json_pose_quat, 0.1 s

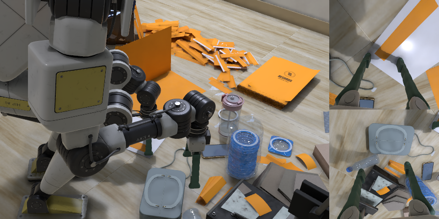R 459 -126 206, -1 0 -100, 0 100 0, 124. L 345 206 18, 0 0 -100, 1 100 0, 83. Camera 251 -1063 1177, 10 79 -61, 99 -9 3
{"right": {"position": [0.459, -0.126, 0.206], "rotation": [0.003, 0.000, -1.000, -0.001], "gripper": 0.124}, "left": {"position": [0.345, 0.206, 0.018], "rotation": [0.001, -0.007, -1.000, -0.001], "gripper": 0.083}}

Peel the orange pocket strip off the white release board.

{"right": {"position": [0.460, -0.125, 0.206]}, "left": {"position": [0.348, 0.207, 0.011], "rotation": [-0.001, 0.003, -1.000, -0.003]}}
